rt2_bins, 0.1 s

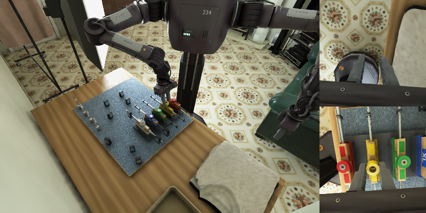R 296 -96 872, 11 18 -98, 85 -53 0, 23. L 427 432 926, 0 0 -100, 85 -53 0, 28. Base. Camera 958 25 1542, -67 -16 -73, -24 97 0

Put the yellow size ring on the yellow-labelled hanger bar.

0 128 128 126 128 128 128 255 128 128 128 128 128 128 190 128 128 128
